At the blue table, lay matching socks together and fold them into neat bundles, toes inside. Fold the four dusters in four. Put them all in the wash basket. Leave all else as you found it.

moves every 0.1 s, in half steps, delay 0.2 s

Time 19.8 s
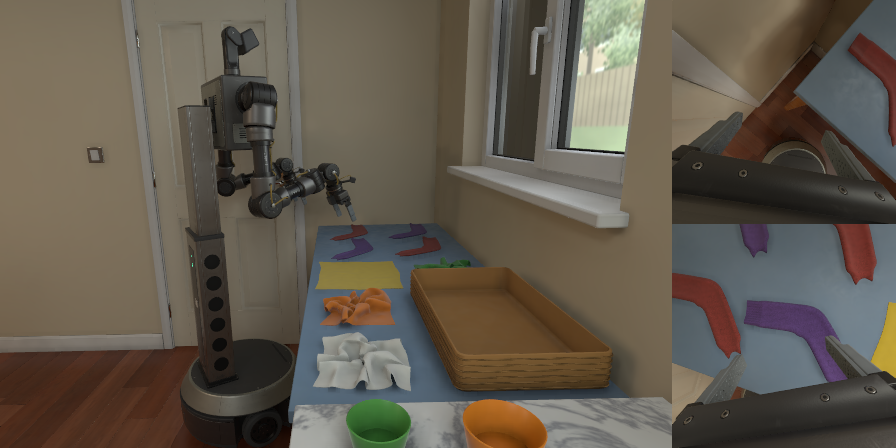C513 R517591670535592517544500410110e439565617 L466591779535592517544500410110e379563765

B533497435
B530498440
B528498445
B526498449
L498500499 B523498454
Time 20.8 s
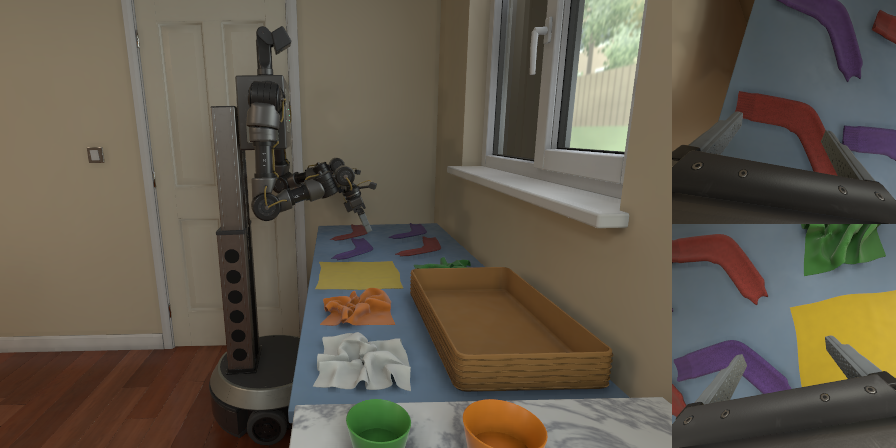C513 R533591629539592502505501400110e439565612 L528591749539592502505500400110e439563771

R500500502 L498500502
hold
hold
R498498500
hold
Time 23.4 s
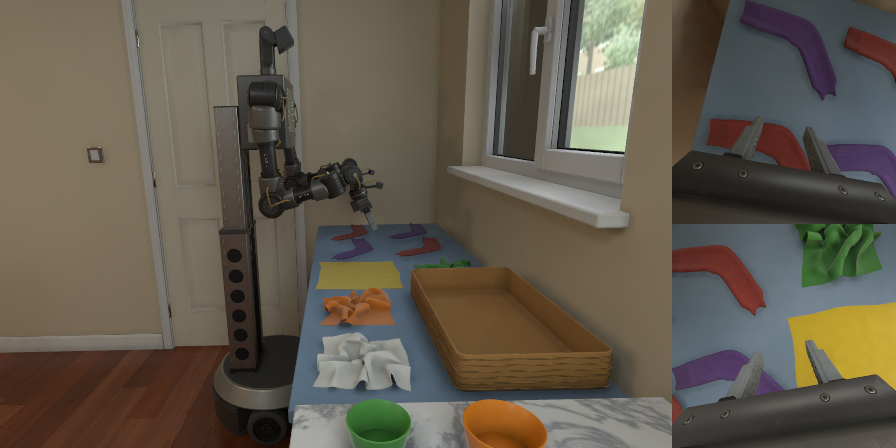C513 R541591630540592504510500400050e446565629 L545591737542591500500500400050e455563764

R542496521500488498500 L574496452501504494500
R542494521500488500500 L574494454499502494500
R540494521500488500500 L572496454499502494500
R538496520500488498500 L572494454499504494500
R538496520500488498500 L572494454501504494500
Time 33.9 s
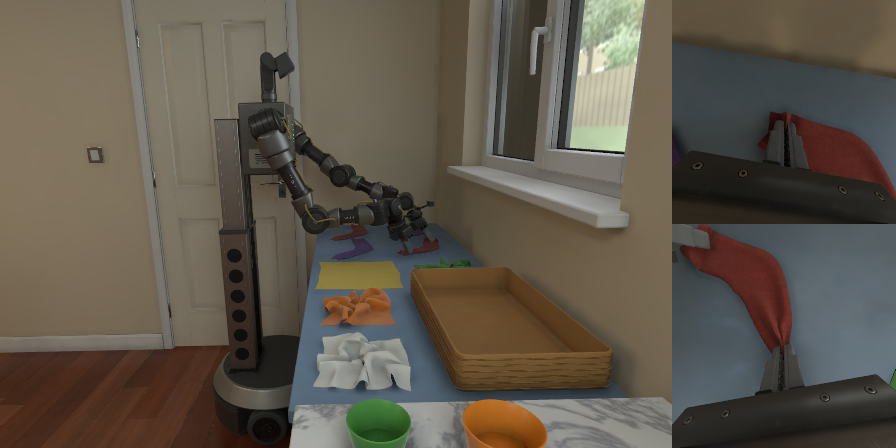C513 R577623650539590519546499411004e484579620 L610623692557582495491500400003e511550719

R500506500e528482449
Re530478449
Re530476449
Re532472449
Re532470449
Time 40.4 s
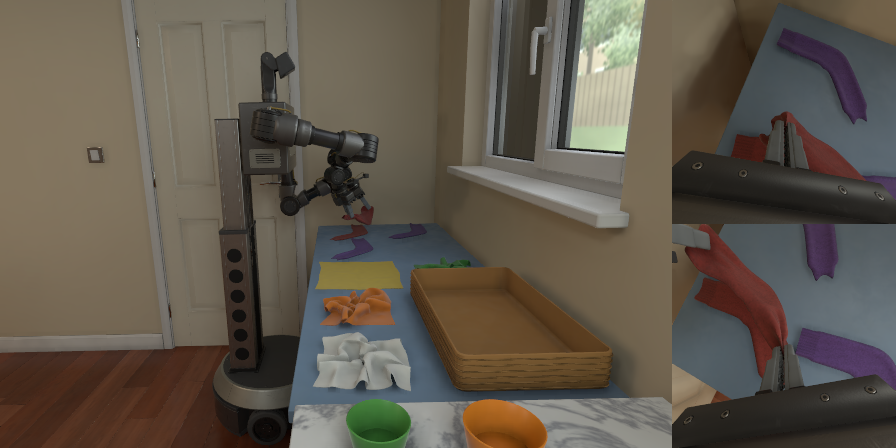C513 R520599712534590527562500422004e531518646 L544599759556582506511501401003e444589753

R498536498 L500536500
R498540500 L496538500500498498500
R492540503 L490540503
R483536506 L481538508
R475532511 L475534509
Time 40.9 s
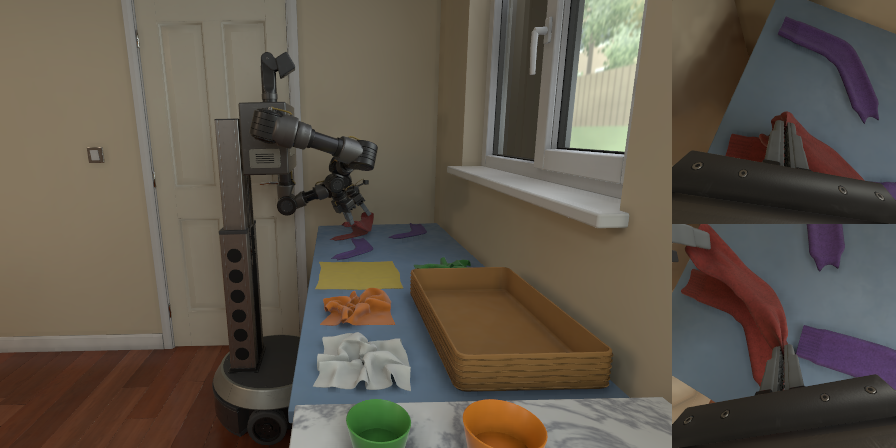C513 R519608712534590527562500422004e529525644 L543607760557582507511501401003e439589759

R471528511e477544511 L470528513
R469528511e475548509 L471526511
R471528511e475546507 L470528513
R474526513e473546505 L474526513
R477524511e475540503 L479524512e482496462
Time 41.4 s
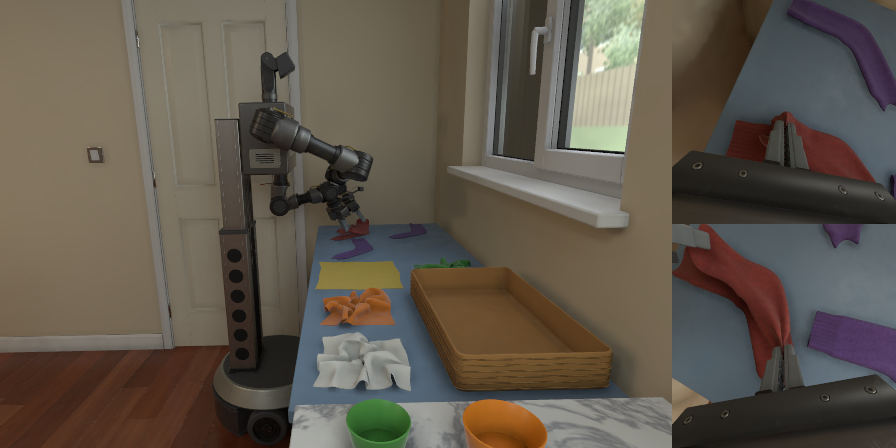C513 R512616715534590527562500422004e524536647 L536615762557582507511500401003e430589751

R483518506e483524504 L483518508e487498476
R488512503e491512505 L487512505e488498501
R494506501e496506504 L493506505e492498515
Le497498506
Le500500502
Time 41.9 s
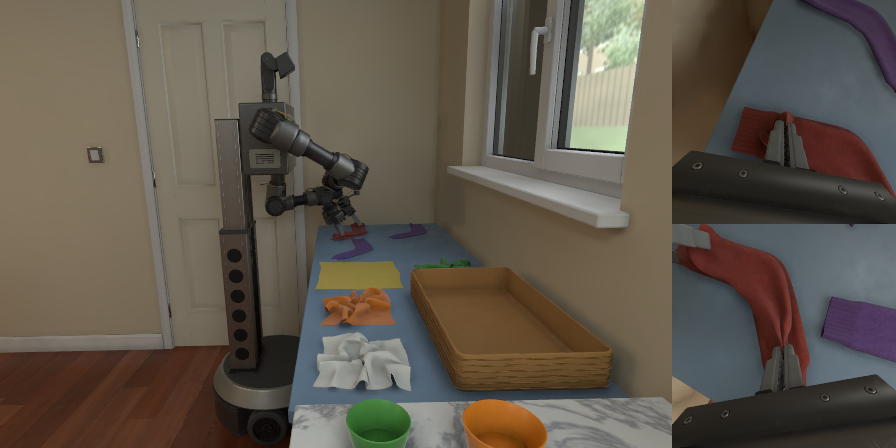C513 R508620716534590527562500422004e520542648 L532620764557582507511501401003e426588747

hold
hold
hold
hold
hold
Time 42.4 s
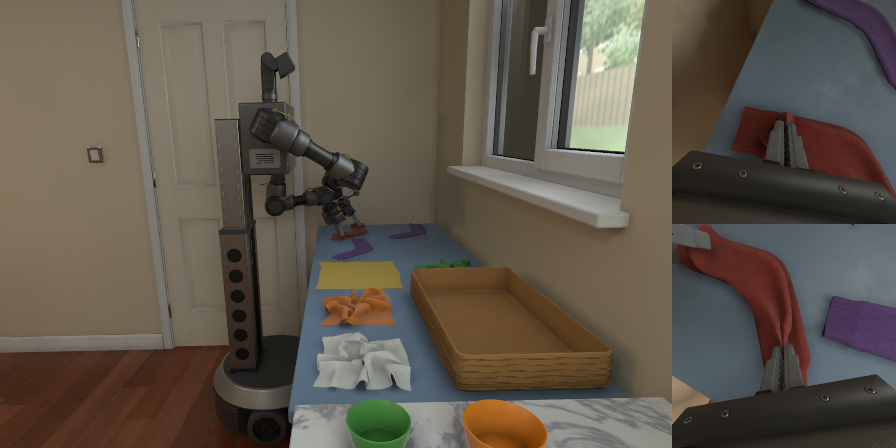C513 R508620717534590527562500422004e520542648 L532620764557582507511500401003e426588747

R500502500
hold
R498502500 L500502500
R498502500
L498502502
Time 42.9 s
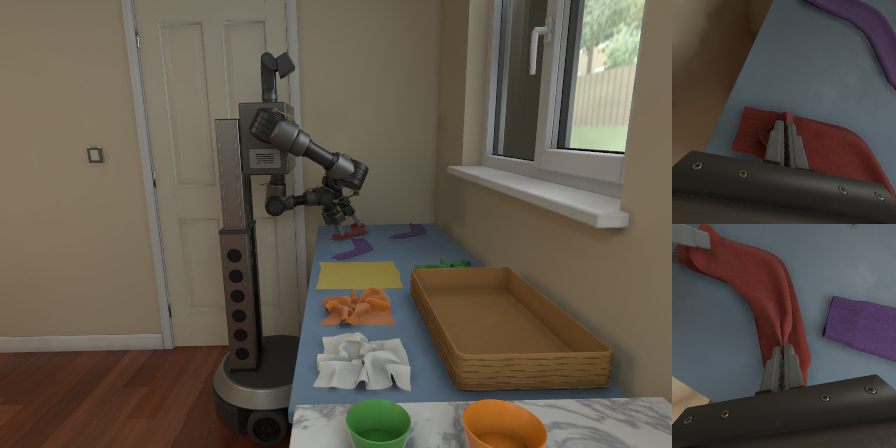C513 R508620717534590527562500422004e520542648 L532620764557582507511500401003e426588748

R500502500
R500502498 L500502500
R500502498
hold
hold
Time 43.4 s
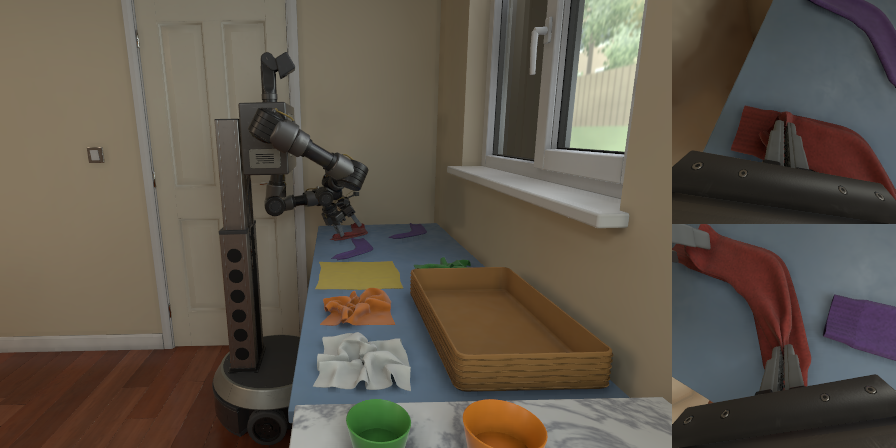C513 R508621717534590527563500422004e520543647 L532620764557582507511500401003e426588748

hold
R500500500498500500540 L500500502500500500540
R500500500498500500540 L499500506500500500540
R500500500500500500540 L499498512500500500540
R500500500500500500540 L498498514500500500534
R500500500500498500527 L498500514
L498500514
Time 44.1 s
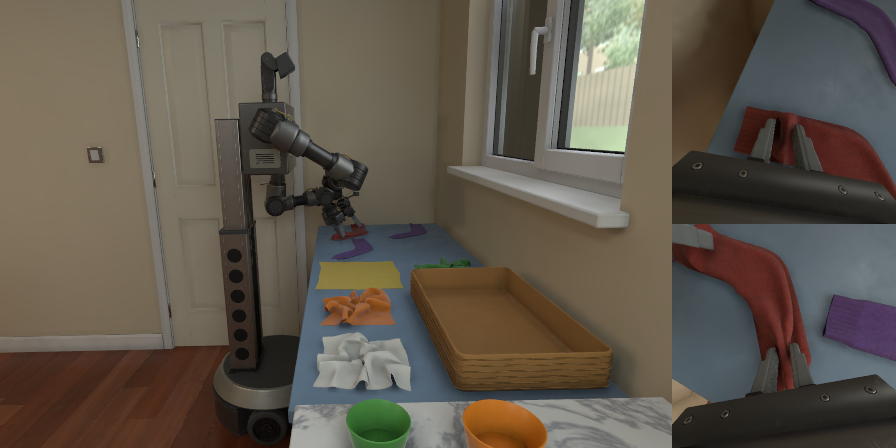C513 R508621717534590527562500422033e520543648 L532620766557582507511500401040e427588746

R500500500500500500500 L498500514
L499500508
hold
hold
hold
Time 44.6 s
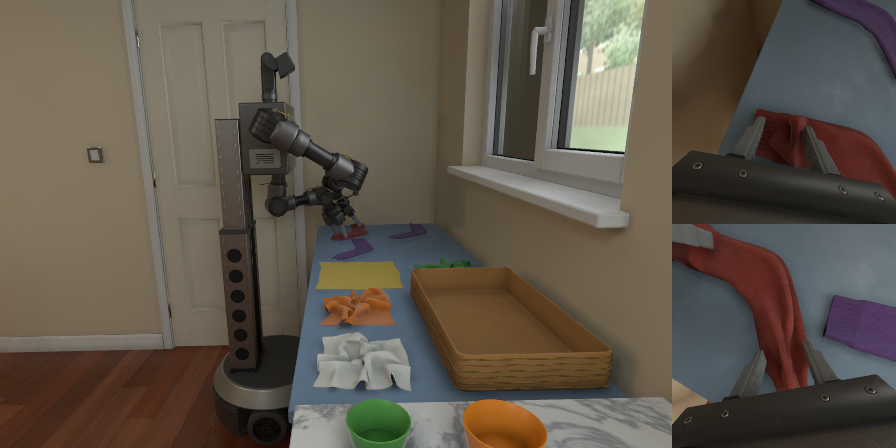C513 R508621717534590527563500422052e520543648 L532620769557582507511500401052e428588744

R498472500 L500480498
R500448500 L500464496
R500456500 L500470496
hold
hold
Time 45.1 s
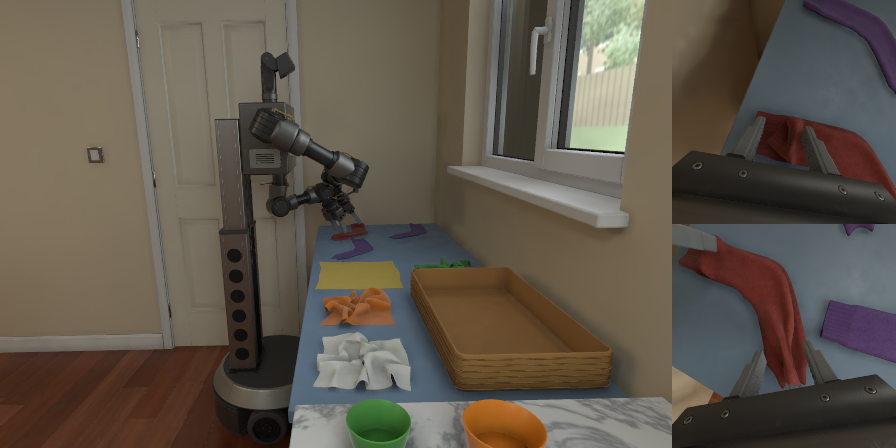C513 R508614716534590527563500422052e521540649 L532615768557582507511501401052e432588739

hold
R496500498500500500460 L495500493500500500470
R495500493500500500460 L488498485
R497500494500500500460 L488498485
R498500498 L495500493
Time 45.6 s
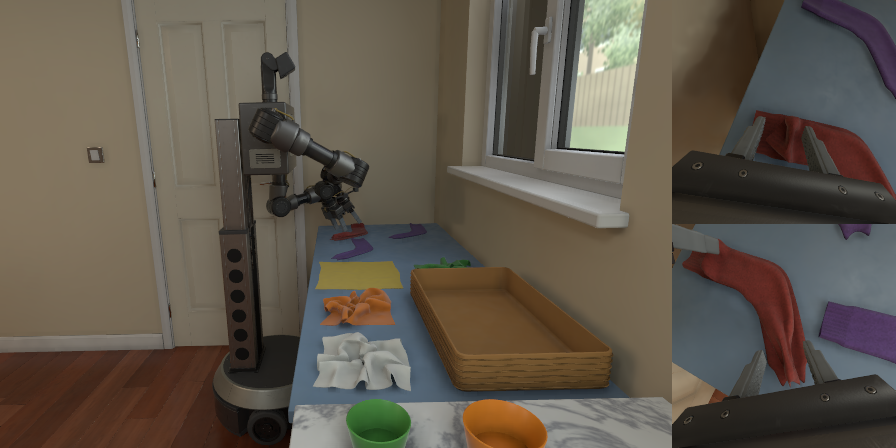C513 R507614716534590527563500422052e521540649 L531615767557582507511500401044e430588740

hold
hold
R500500500500500500470 L500500500
hold
hold
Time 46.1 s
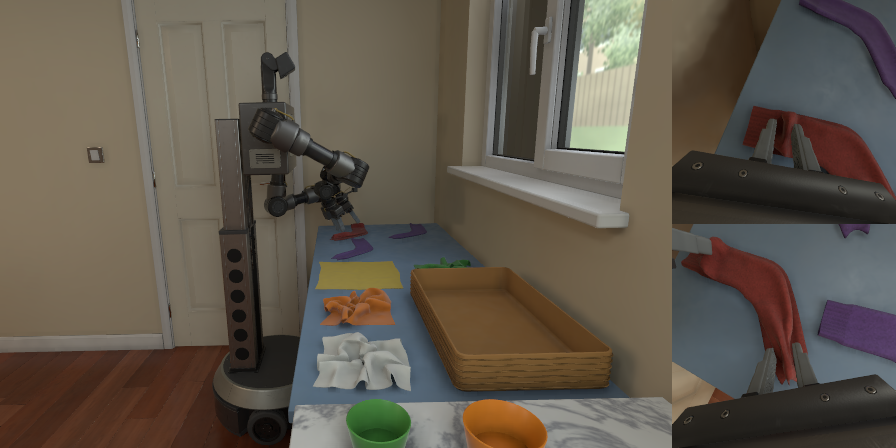C513 R507614716534590527563500422012e521540649 L530616766557582507511500401022e428588741

hold
hold
R500506500 L500504500
R500512500 L500508500
R500518500 L500514500
R500522500 L500516500
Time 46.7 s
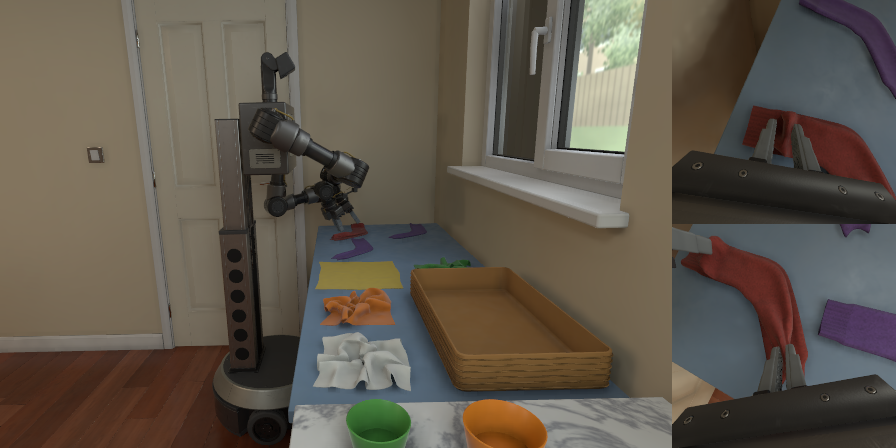C513 R507615716534590527563500422007e520541649 L530616766557582507511500401022e427588743

R500524500e497508492 L500518500
R500524498 L500518500
R500520498500500500497 L498516500
R500514500e493518489 L498510500
L500504500
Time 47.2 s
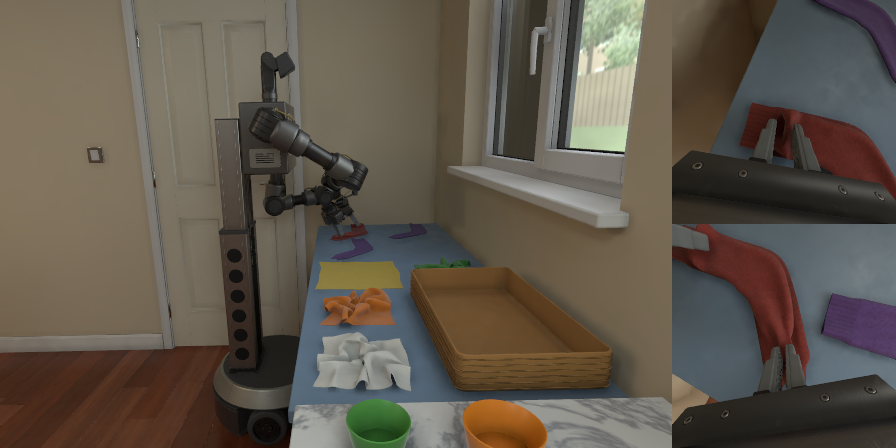C513 R507621716534590527563499422007e519543647 L530621766557582507511500401022e424587747

R500502500500500500508
hold
L500500500
hold
hold
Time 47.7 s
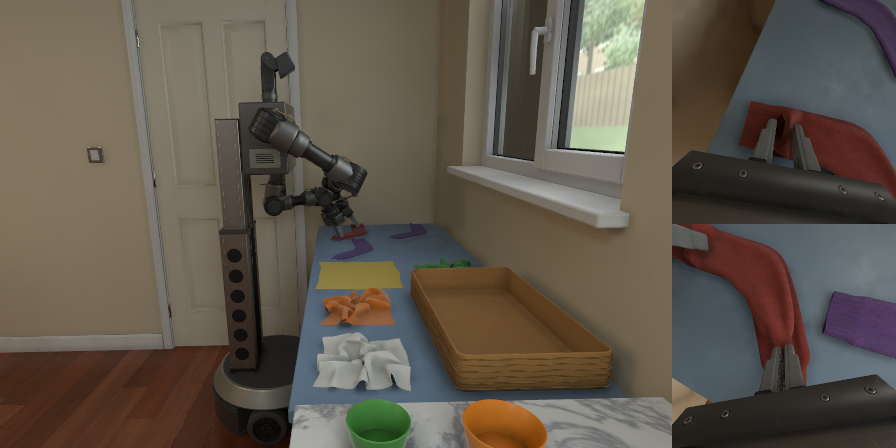C513 R507622716534590527563499422006e518545646 L530621766557582507511501401022e424587747

hold
R500502500 L500502500
hold
L500502500
R500502500
L500502500
hold
R500502500 L500502500
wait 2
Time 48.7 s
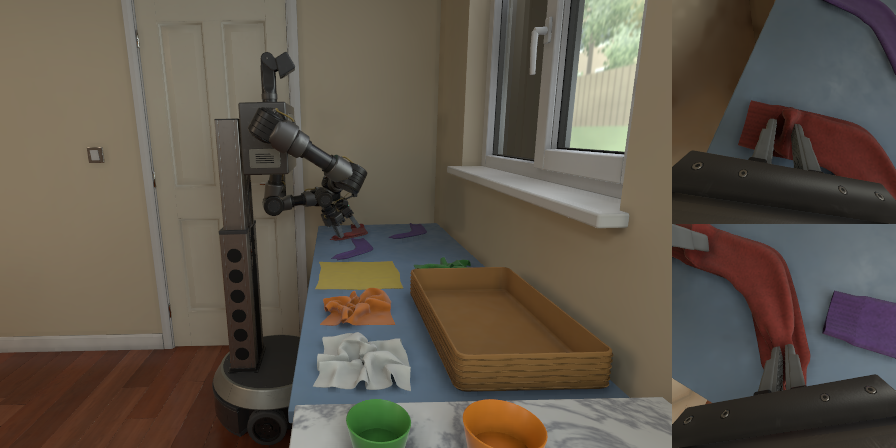C513 R507622716534590527563499422006e518545646 L530622766557582507511501401022e424587748

L500502500
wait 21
R500504500500500500520 L500502500500500500518
L500502502
R500502500 L499502506
L501502510
R500502500 L501502512
L499502510
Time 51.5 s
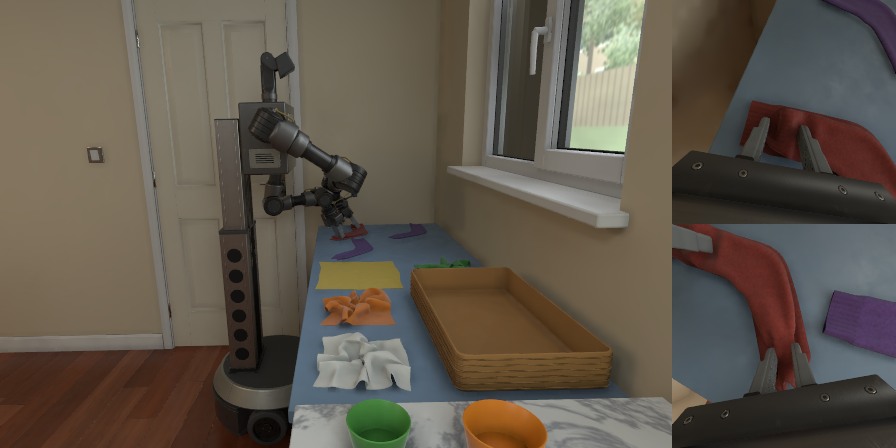C513 R507622716534590527563499422026e518545646 L530622767557582507511501401040e424587747

hold
hold
R500500500500500500520 L500502502500500502518
R500502500 L500502504
L499502508
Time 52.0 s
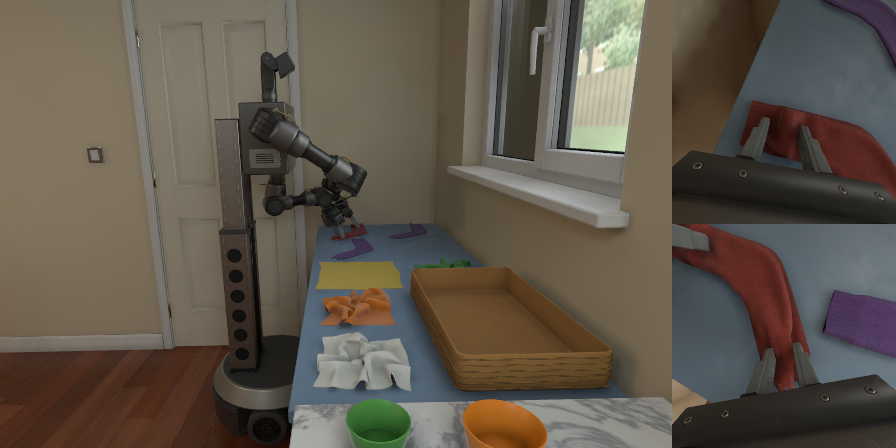C513 R507622716534590527563499422026e518545646 L530622768557582507511501401041e425588747

R500502500 L499504510
R500502500 L499504512
L499502508
hold
hold
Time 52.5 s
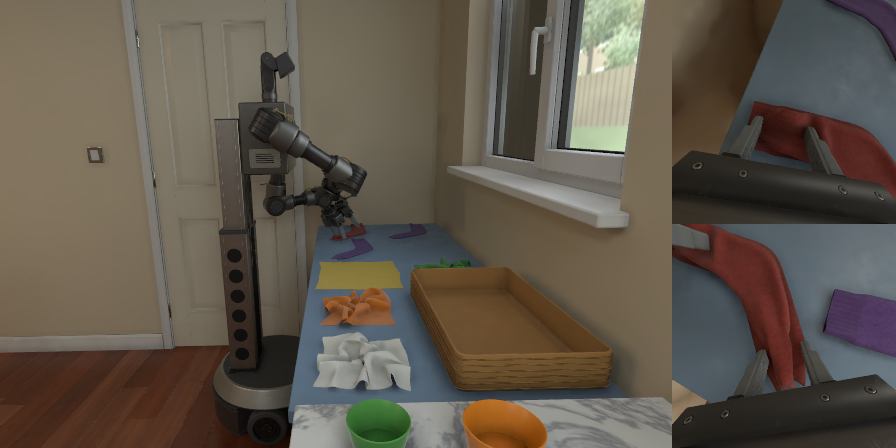C513 R507623716534590527563499422046e518546646 L530622770557582507511501401058e426588747

L500500502
R500490500e500488498 L500492502e502490500
R500472500e500472498 L500474502e500472500
R500456500e500458498 L500456500e502458500
R500448500e502454500 L500448500e504456498
R500446500e502454500 L500446500e506458497
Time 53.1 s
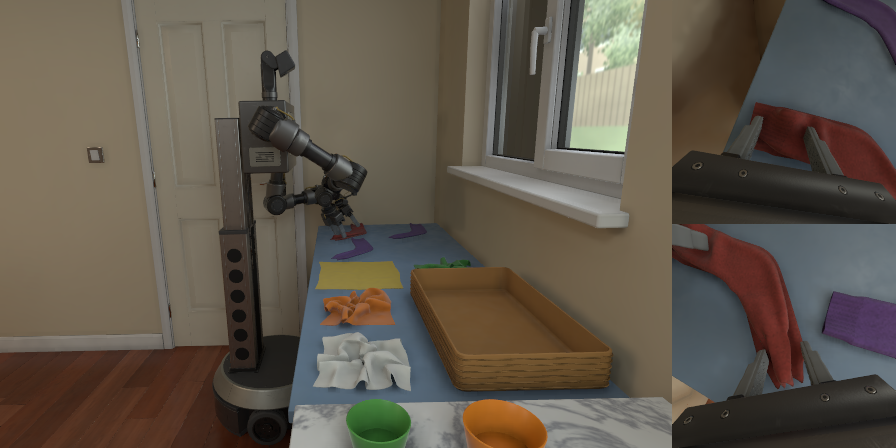C513 R507617716534590527563499422046e518541646 L530617770556582507511500401058e426583747

R500454500e500456500 L500454500e502458498
R500470500e498460498 L500468500e493456505
Re498476498
hold
hold
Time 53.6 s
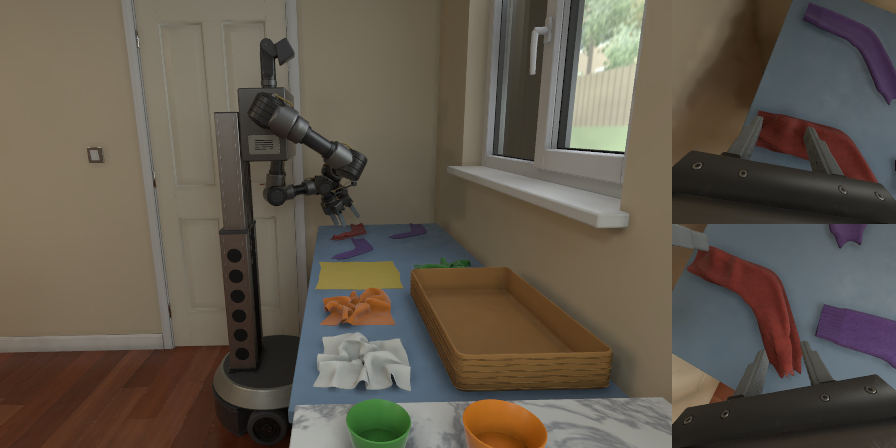C513 R507608716534590527563499422046e518530646 L530607770556582507511500401058e426572747

hold
hold
Le499502508
L500498500e491500543
Le485496583
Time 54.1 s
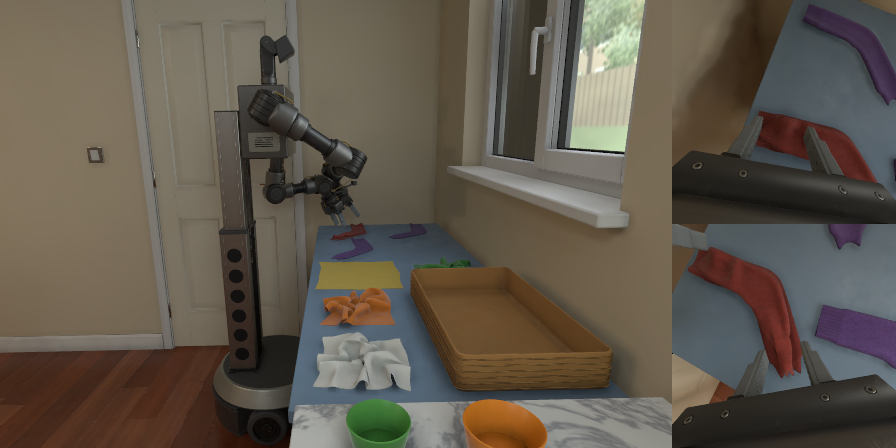C513 R507608716534590527563499422046e518531646 L530607770556582507511500401058e426573748

Le484490603
Le490484606
Le498478606
Le504474605
Le513470602
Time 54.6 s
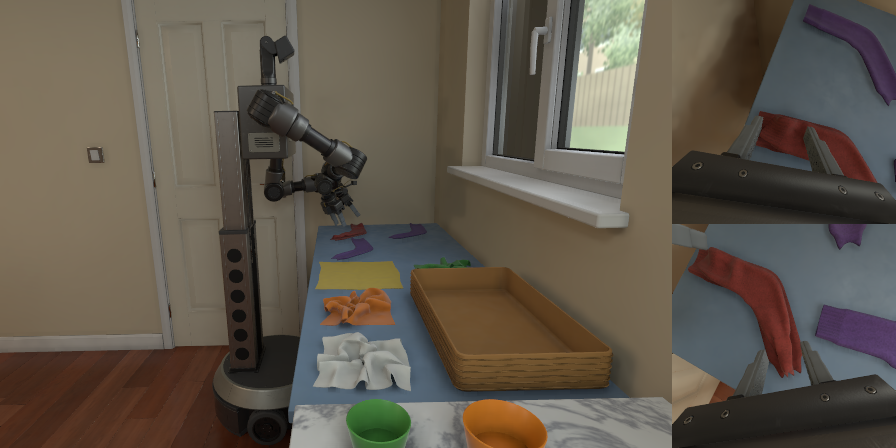C513 R507608716534590527563499422046e518531646 L530607771556582507512501401058e423570772

Le519464599
Le525460597
Le532458590
L502500498e539456585
Le543452579
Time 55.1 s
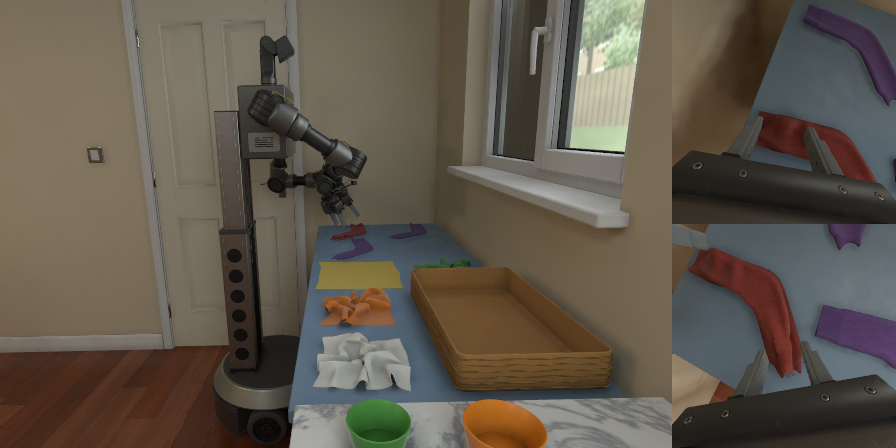C513 R507608716534590527563499422046e518531646 L530607770556582507511501401058e428560798

Le546450572
Le547452564
Le550452558
L502500502
hold
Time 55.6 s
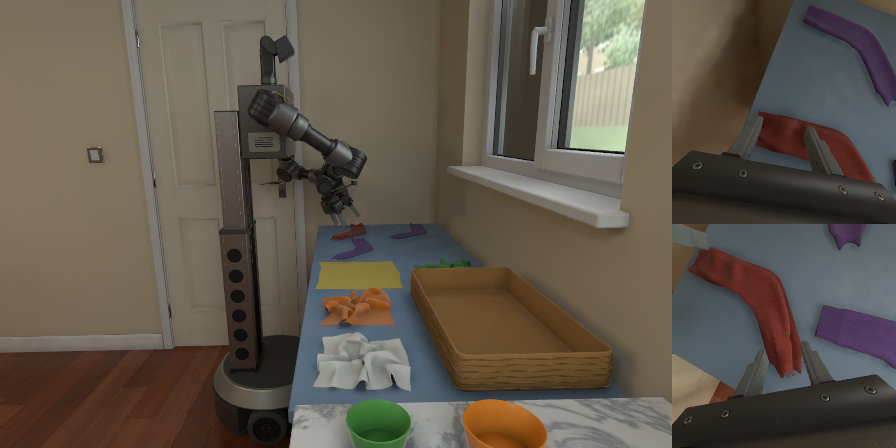C513 R507608716534590527563499422046e518531646 L530607770557582507512501401058e437551811

hold
hold
hold
hold
Le484516480
Le467534454
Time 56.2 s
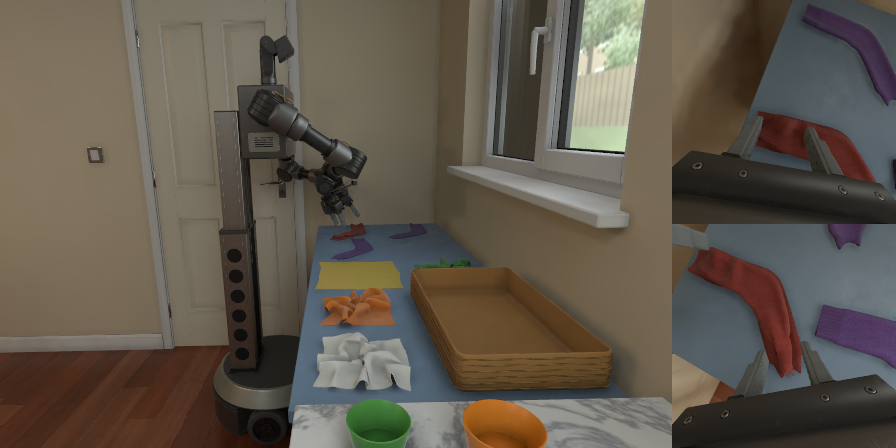C513 R507608716534590527563499422046e518531646 L530607770556582507511501401058e437551811

L498500498500498500500e457544433
Le460544425
L500498500e463542421
Le469538418
Le474536412
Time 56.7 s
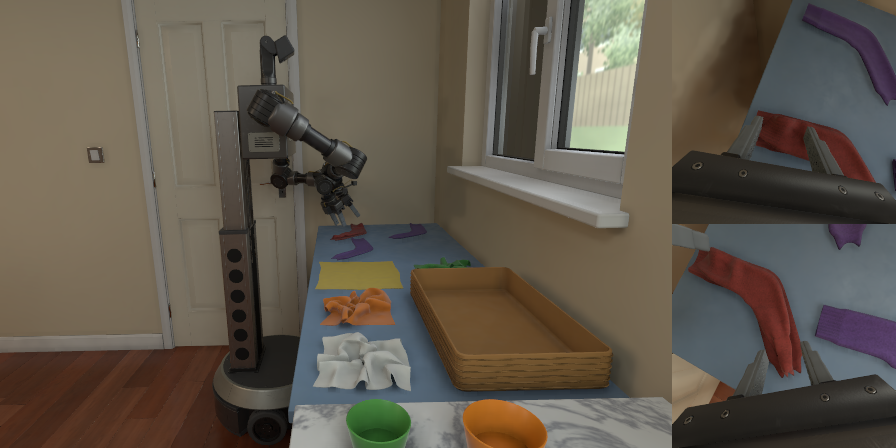C513 R507608716534590527563499422046e518531646 L530607770556582507512500401058e428562795

Le480534407
Le487526422
hold
hold
L500500502
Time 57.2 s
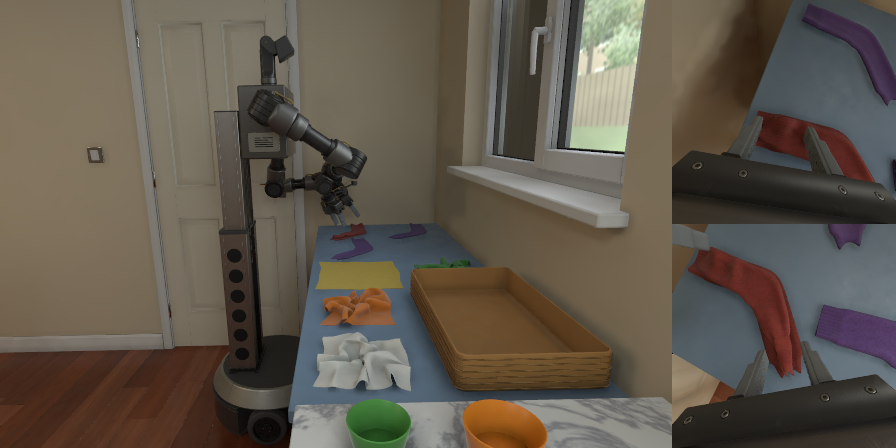C513 R507608716534590527563499422046e518531646 L530607770556582507512501401058e423569776

hold
hold
R514500500500500500496e499506488 L516500498500500500488
R532500502500502500500e499512478 L534500498500502500500
R552502500 L557502496
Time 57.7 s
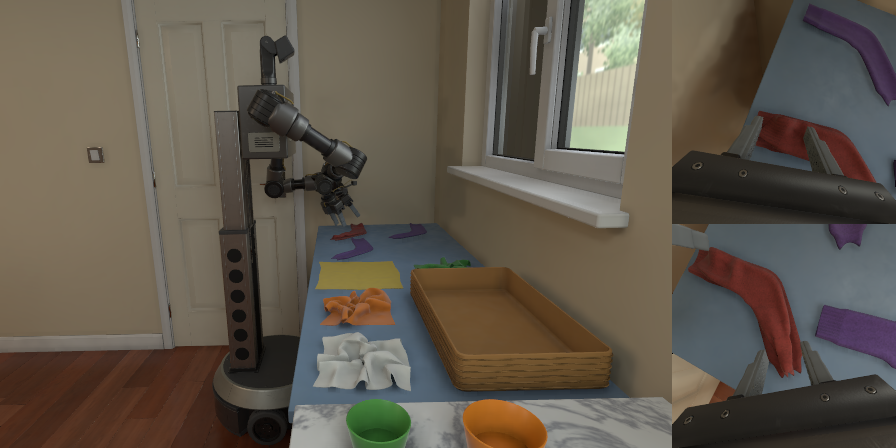C513 R508608716534590527563499422042e518531645 L531608770556582507512501401058e424569776

R566504501502504498500 L573504498500502502500
R576504503502504498500 L583504497500504502500
R580502503502504498500e520474486 L587502498500504502500
R580502503502504498500e519472492 L587502496500504502500
R580502503e517476496 L587502496500504502500
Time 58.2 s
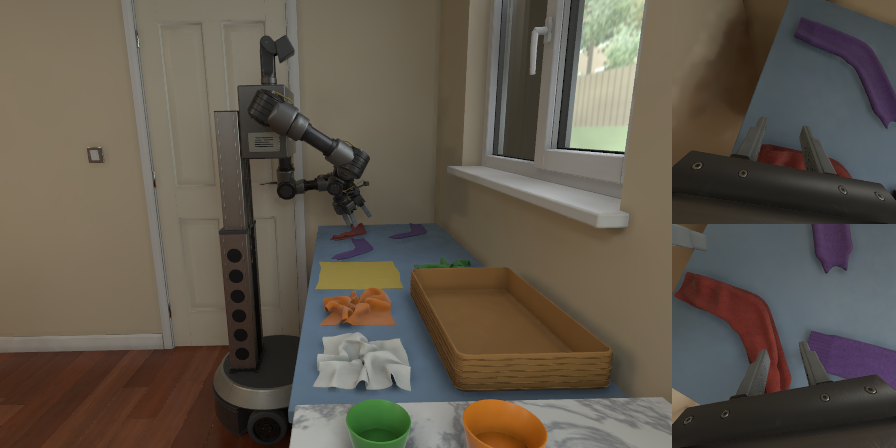C513 R525609717536590526560499420042e521528640 L549609769555583506509501400046e444571774

R578502503502504498500e512482497 L587502496498504502500
R580502503502504498500e510484501 L587502496498504502500
R580502501502504498500e507484505 L589500496500504502500
R580502503502504498500 L585502498
R580502503502504498500 L587500498500504500500
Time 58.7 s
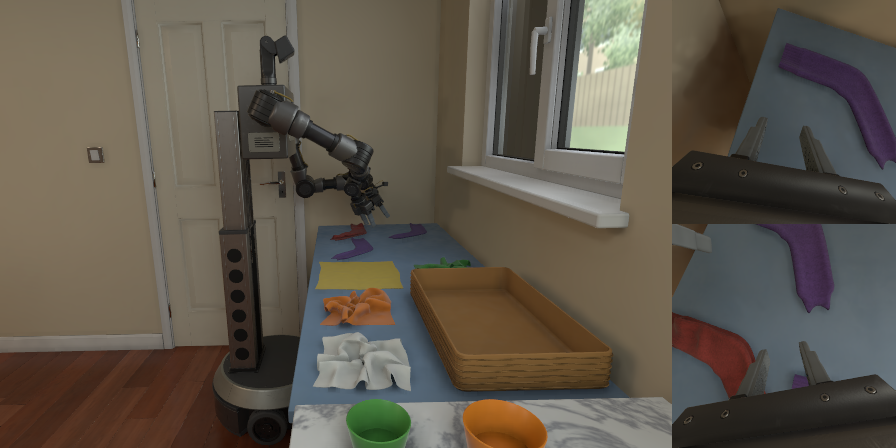C513 R546610717538589526557500418042e524523640 L573609768554584503505500400046e467568773

R578502503500504498500 L587502498500504502500
R580502503500504498500 L587502496500504502500
R578502503502504498500e496488534 L585502496
R570502502502504498500 L577502499500502500500
R560500503 L565500497500504500500
